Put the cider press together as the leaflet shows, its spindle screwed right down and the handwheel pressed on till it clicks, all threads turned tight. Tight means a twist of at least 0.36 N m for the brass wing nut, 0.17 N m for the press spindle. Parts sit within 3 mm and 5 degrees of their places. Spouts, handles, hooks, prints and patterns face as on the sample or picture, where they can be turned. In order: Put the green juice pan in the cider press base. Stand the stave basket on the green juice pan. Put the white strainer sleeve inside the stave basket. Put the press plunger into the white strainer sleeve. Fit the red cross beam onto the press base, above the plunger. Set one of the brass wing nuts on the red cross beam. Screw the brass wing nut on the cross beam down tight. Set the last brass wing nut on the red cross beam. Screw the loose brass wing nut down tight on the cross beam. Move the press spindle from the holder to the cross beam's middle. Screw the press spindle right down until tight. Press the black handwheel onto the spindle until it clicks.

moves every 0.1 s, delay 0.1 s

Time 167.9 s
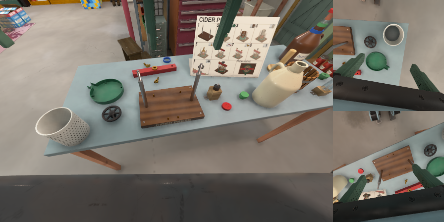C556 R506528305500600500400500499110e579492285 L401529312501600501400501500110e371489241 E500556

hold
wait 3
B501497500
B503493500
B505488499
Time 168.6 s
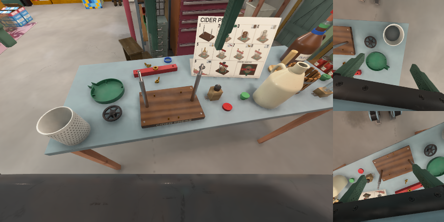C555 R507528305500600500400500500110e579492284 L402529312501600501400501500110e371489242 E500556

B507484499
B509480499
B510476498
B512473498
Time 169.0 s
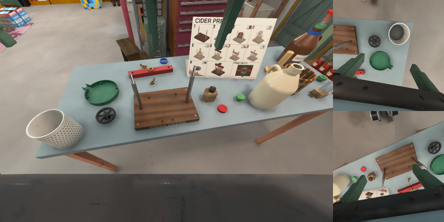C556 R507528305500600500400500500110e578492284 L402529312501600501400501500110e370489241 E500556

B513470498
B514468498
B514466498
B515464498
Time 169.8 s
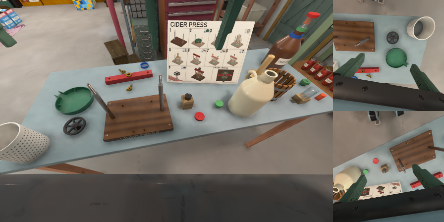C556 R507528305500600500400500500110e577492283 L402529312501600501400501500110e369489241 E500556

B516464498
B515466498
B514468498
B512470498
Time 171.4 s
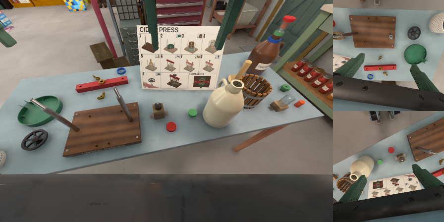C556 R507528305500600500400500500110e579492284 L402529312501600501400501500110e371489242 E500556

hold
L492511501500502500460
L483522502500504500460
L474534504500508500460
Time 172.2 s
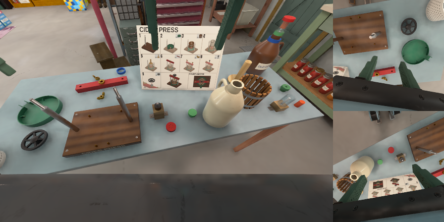C556 R507528305500600500400500500110e579492284 L385551314501600501402500519045e363501240 E500556

L465548505500515500500
L467550505500515500500
L470551504500515500500
L473553504500515500500
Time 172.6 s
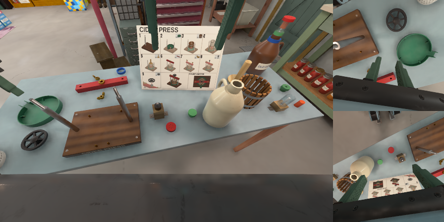C556 R507528305500600500400500500110e579492284 L371573316501600500409501541035e358512240 E500556

L477553503500513500500
L483550502500511501500
L488544502501508501500
L494534502501505500500
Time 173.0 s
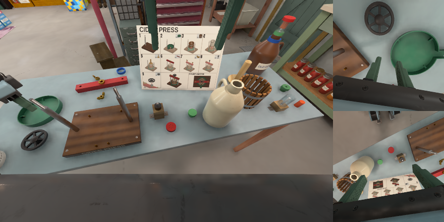C556 R507528305500600500400500500110e579492284 L361595317500600499418500558035e357519242 E500556

L498525501
L500513500
L500504500
hold
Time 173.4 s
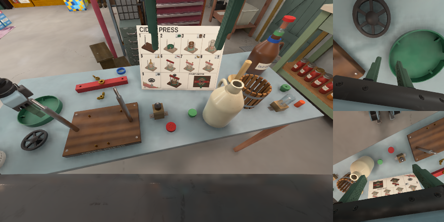C556 R507528305500600500400500500110e579492284 L360604317500600500420500560035e358522245 E500556

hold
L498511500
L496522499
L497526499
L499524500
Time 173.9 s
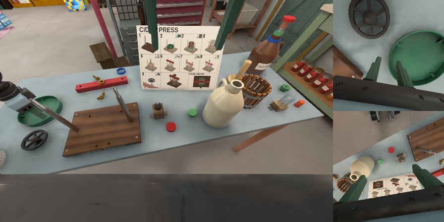C556 R507528305500600500400500500110e579492284 L359609317500600500420500560035e358523246 E500556

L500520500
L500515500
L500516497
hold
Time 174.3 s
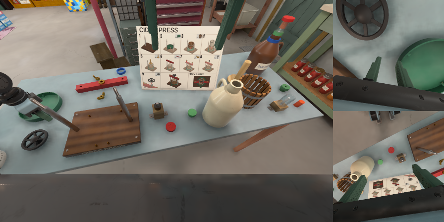C555 R507528305500600500400500500110e578492285 L358615319499600502420498560035e358524249 E500556

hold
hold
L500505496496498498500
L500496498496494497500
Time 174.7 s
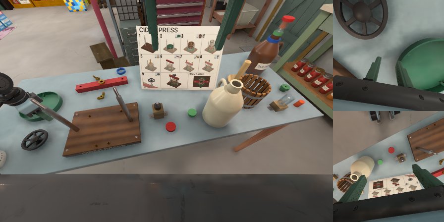C555 R507528305500600500400500500110e578492285 L359615319498600503420496560035e358524249 E500556

L500490506497486497500
L500485516498478498500
L501487521498476499500
L501492523499478499500
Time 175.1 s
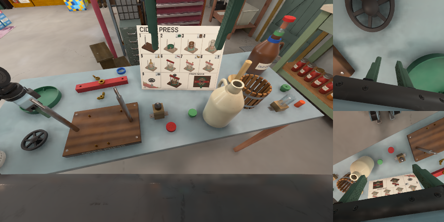C555 R507528305500600500400500500110e579492284 L359611322500600500410501543035e361522252 E500556

L500495522499486499500
L500496518
L500497511500499500500
hold
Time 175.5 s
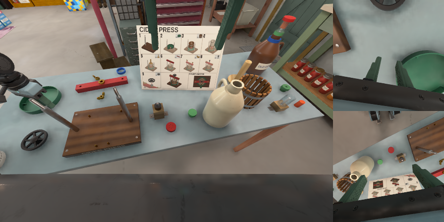C556 R507528305500600500400500500110e579492284 L359608331502600498403502522035e366522261 E500556

hold
hold
hold
L492501501501508500500
L485501503501516500500
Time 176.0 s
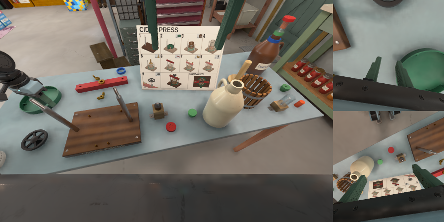C556 R507528305500600500400500500110e579492284 L359608332502600498403502522035e366522262 E500556

L482502503500521500500
L483502504500523500500
L484506504501522500500
L486510503501519500500
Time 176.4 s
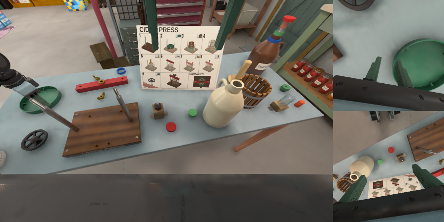C556 R507528305500600500400500500110e579492284 L352609333501600499413502549035e367525264 E500556

L491515501501511500500
L497519501
L500518501
L500514500500500501500
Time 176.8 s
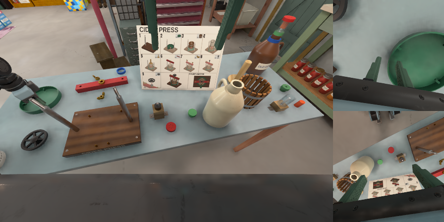C556 R507528305500600500400500500110e579492284 L348615334501600500423501564035e368530266 E500556

L500507500
hold
hold
hold
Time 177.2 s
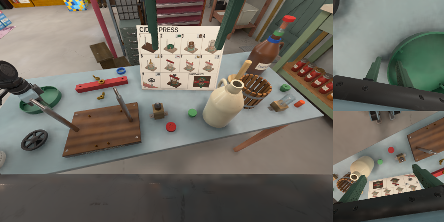C556 R507528305500600500400500500110e579492284 L348619334500600500423500564035e368532267 E500556

L500500500500500500465
hold
hold
hold
hold
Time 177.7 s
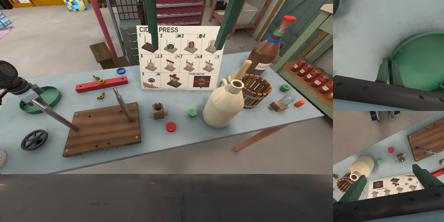C556 R507528305500600500400500500110e579492284 L348619334500600500423500564004e368531267 E500556

hold
hold
hold
L501487499499499499500
L503473497499496499500
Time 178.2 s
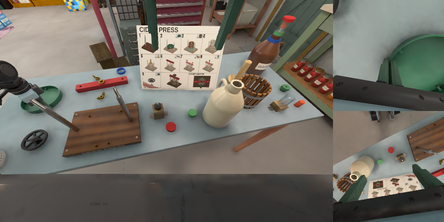C556 R507528305500600500400500500110e579492284 L348618334500600500423500564004e368531266 E500556

L509461491500491500500
L516456483501486501500
L522457477501483501500
L526462473500481501500
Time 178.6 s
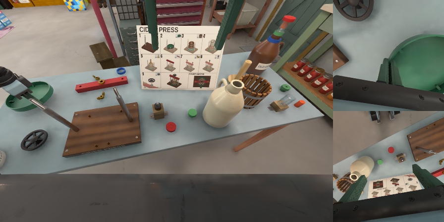C556 R507528305500600500400500500110e579492284 L353602329501600500414501550004e364522258 E500556

L530467469500479501500
L532470467500478501500
L534472466500477500500
L534474465500477500500
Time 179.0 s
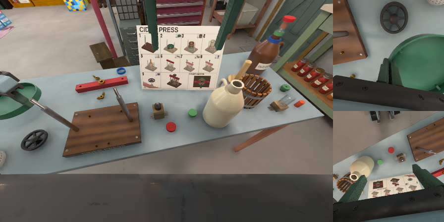C556 R507528305500600500400500500110e579492284 L366588315501600500402501520004e357517242 E500556

L534477465500477501500
L535479464500477501500
L536480464500478501500
L536483463500480500500
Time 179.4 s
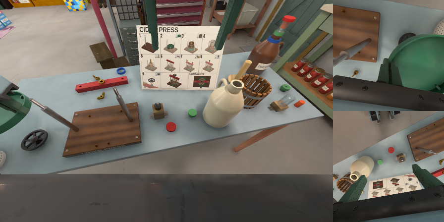C556 R507528305500600500400500500110e579492284 L382578300501600501401501485004e353524229 E500556

L534491465500483500500
L530500468500486501500
L521509478499490501500
L512515488499493500500
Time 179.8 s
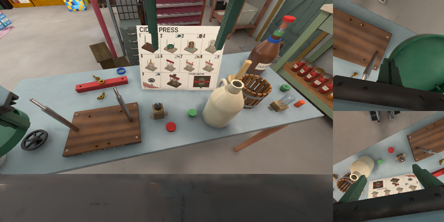C556 R507528305500600500400500500110e579492284 L396575286500600501408501462004e351535224 E500556

L505512495
hold
hold
hold
B496499500
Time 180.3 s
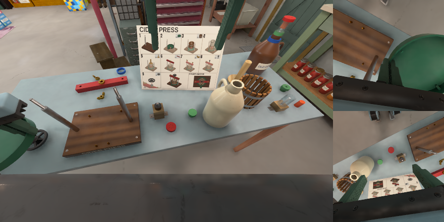C556 R507528305500600500400500500110e579492284 L398579284501600500409501458004e351539223 E500556

B484496500
L500498498500499502500 B470492499
B463489499
B466490499
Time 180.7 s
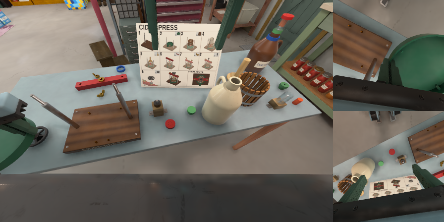C556 R507528305500600499400500500110e579491283 L398580283501600500410501457004e352538222 E500556

B479494500
hold
hold
hold
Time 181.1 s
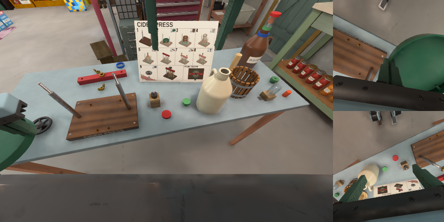C555 R507528305500600500400500500110e579492285 L398579284500600501410500457004e351538224 E500556

hold
hold
hold
hold
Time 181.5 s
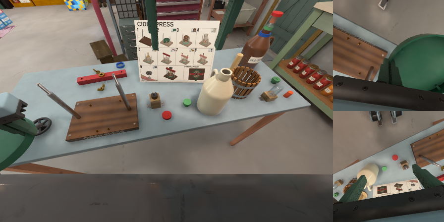C555 R507528305500600500400500500110e579492284 L398579284500600501410500457004e351538223 E500556

L511500508500497501500
L523500516500493501500
L532500522499488501500e516427535
L538500527499485500500
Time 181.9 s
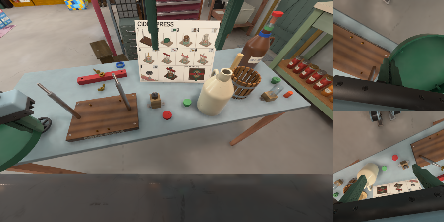C556 R507528305500600500400500500110e579492284 L402580287500600501412500452004e353524228 E500556

L542501531500482500500e532451552
L544502533501479500500e536464553
L544502535500478500500
L542502538500477500500
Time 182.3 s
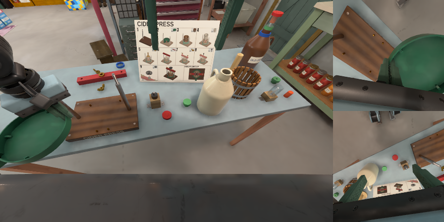C556 R507528305500600500400500500110e579492284 L420581300500600500428500430004e366502249 E500556

L536502543500476500500e540490545
L528503547500477500500e529508540
L514503551500478500500e517523534
L498504553501478500500e511527527
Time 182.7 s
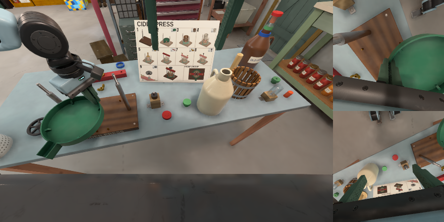C556 R507528305500600500400500500110e579492284 L435582318500600500456500410004e382498269 E500556

L488512550501480500500e507532523
L484523545500483500500e508532521
L485533533499489500500e509526517
L490538521500495500500e509521514
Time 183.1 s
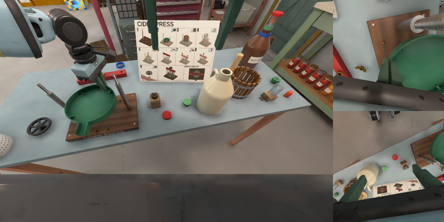C556 R507528305500600500400500500110e579492284 L432588339500600501484501401004e387511280 E500556

L495535511
L498527504
L499516501
hold
